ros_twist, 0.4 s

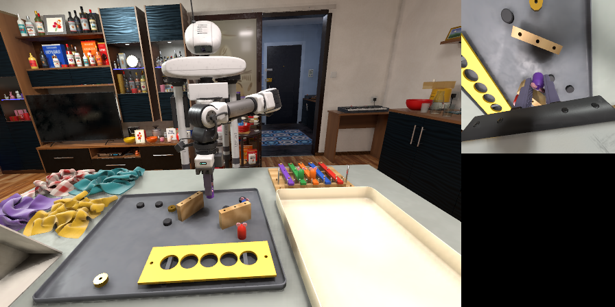R 751 -89 102, 0 0 -100, -96 29 0, 23. Base. Camera 1324 -145 411, -92 21 -33, 23 97 -4

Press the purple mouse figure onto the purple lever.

twist: {linear: {x: -0.047, y: 0.160, z: 0.056}, angular: {x: -0.01, y: 0.02, z: 1.23}}
gripper: {position: 0.000}
cmd_vel: {linear: {x: 0.000, y: 0.000}, angular: {z: 0.000}}
